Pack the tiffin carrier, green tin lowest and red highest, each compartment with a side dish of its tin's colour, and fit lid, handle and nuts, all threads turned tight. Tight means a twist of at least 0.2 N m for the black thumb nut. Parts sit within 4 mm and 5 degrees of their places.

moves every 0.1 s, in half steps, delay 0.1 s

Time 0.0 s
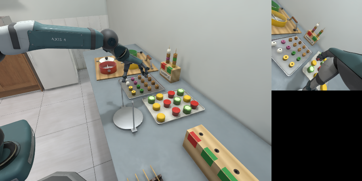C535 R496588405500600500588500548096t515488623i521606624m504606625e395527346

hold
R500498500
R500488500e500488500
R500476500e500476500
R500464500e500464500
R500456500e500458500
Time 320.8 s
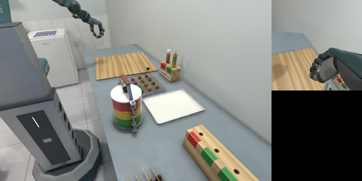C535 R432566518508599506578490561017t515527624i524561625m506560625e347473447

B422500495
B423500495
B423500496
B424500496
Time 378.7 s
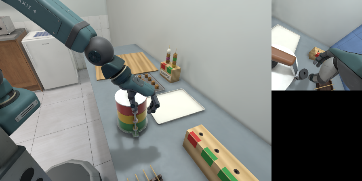C535 R505583342500600500599500486033t515522624i524571625m507571625e403482353

R489500569500488500500
R467498541
R475498503500500500500
R497502484500504500500
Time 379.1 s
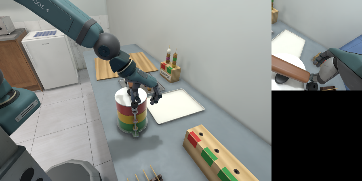C535 R506583353500600500600500494033t515522624i524571625m507571625e403482356

R514502480500504500500
R512502475500504500500t496500500
R504500467500506500500t494500500
R490502470500506500500t493498500
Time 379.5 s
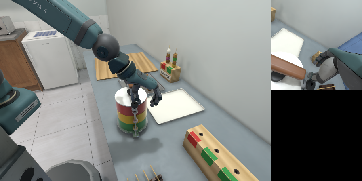C535 R507583349500600500600500491031t520524624i524571625m507571625e404482355

R479502477500504500500t493496500
R472502489
R474502496t498493501
R485502490500502500500t500492501
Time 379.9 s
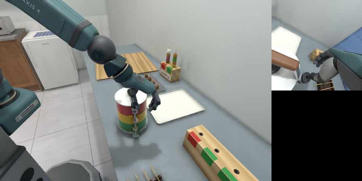C535 R504583345500600500599500487028t512527623i524571625m507571625e402481354

R501502481500504500500t502492501
R534500496500500500500t503495501
R556500521500494500500t503501500
R532500552500488500500t502503500
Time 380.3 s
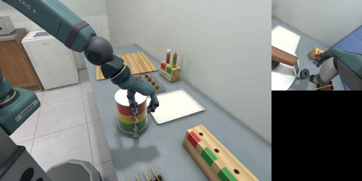C535 R504583343500600500599500486036t513519625i524571625m507571625e403482353

R489500569500486500500
R469498542t501502500
R475498503500500500500
R498502482502504501500
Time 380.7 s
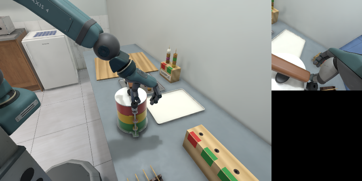C535 R506583353500600500600500494033t514522625i524571625m507571625e403482356

R512502479502504501500
R512502475500504500500t495499500
R505502470500506500500t494499500
R492502471500506500500t493498500
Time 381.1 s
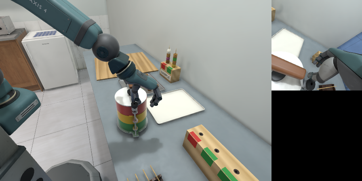C535 R507583349500600500600500491031t520525624i524571625m507571625e404482355

R479502477500504500500t494496500
R472502489t495495500
R474502496t497493501
R483500489500502500500t500492501
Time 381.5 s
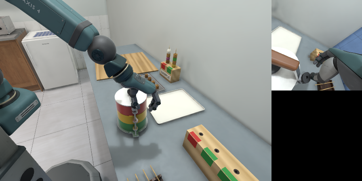C535 R504583345500600500599500487028t512528623i524571625m507571625e402481354

R501500481500504500500t502492501
R534500496500500500500t503496500
R556502521500494500500t503501500
R532502552500488500500t503503500
